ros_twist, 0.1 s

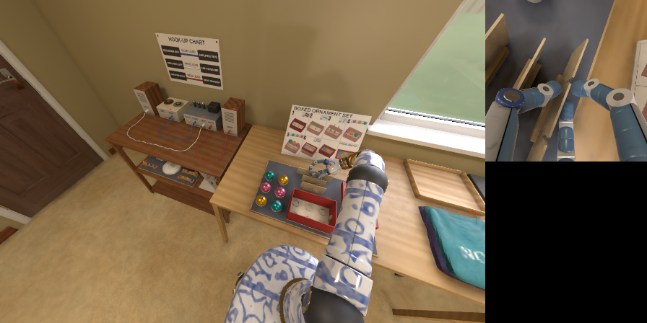R 660 16 50, 0 69 -72, 100 0 0, 15, tips 0 -15 146, 14 8 146, -14 8 147. Base. Camera 13 179 760, 61 24 -75, 36 -93 0

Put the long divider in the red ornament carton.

twist: {linear: {x: 0.000, y: 0.000, z: 0.000}, angular: {x: 0.00, y: 0.00, z: 0.00}}
gripper: {position: 0.007}
thumb: {thumb_x: 0.000, thumb_y: 0.014, thumb_z: 0.000}
index: {index_x: -0.010, index_y: -0.007, index_z: 0.001}
middle: {middle_x: 0.013, middle_y: -0.007, middle_z: 0.002}
cmd_vel: {linear: {x: 0.000, y: 0.000}, angular: {z: 0.00}}
